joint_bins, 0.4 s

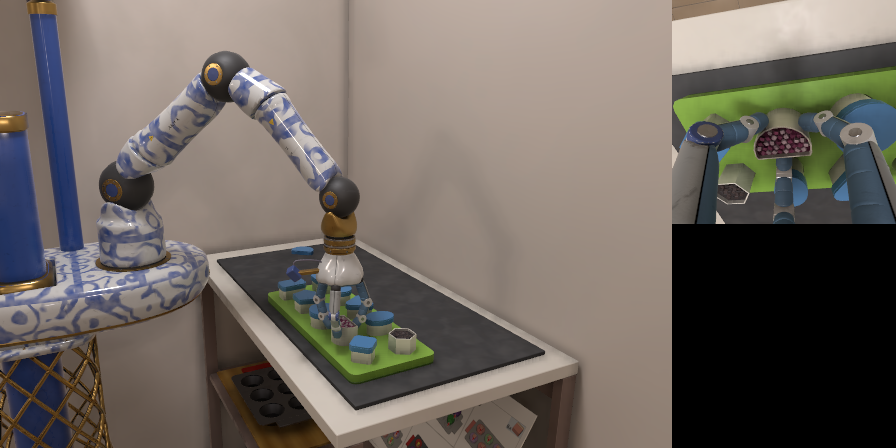R joints 41 42 -11 96 8 42 -108, 382 -384 59, -1 -3 -100, 61 79 -3, 37, tips 0 -26 146, 22 13 146, -24 14 146. Torso joints 581. Base. Camera -75 -1296 542, 43 86 -27, 90 -44 0

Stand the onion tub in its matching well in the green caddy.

129 131 129 128 128 125 128 39 128 126 129 132 131 130 126 130 129 128 128 128 128
